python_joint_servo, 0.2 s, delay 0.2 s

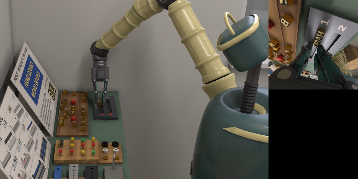R joints 147 20 -22 98 16 -66 33, 650 -472 48, -15 44 -88, -95 -32 0, 16. Torso joints 443. Base. Camera 215 1326 997, 14 -89 -43, -98 -18 5
arm.servo_j([2.558, 0.357, -0.385, 1.711, 0.282, -1.145, 0.570])
arm.gripper.move(0.016)
torso.move(0.443)
base.move(0.000, 0.000, 0.000)

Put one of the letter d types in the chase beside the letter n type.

arm.servo_j([2.557, 0.359, -0.384, 1.710, 0.282, -1.147, 0.569])
arm.gripper.move(0.031)
base.move(0.000, 0.000, -0.001)
